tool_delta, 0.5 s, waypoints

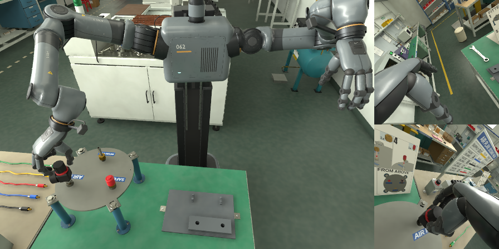R -406 545 436, 0 100 0, -81 0 -58, 42, tips 17 17 124, 26 76 125, 6 76 125, -13 40 67. L 399 331 513, 0 100 0, -5 0 100, 96, tips 17 13 122, 29 -106 123, 6 -107 125, -18 -107 121. Base. Camera 802, -1 65 76, 100 1 0

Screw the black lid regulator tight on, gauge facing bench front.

R501500500500500501482t500509500i499490500m500490500r500500500 L500500500 B500500500
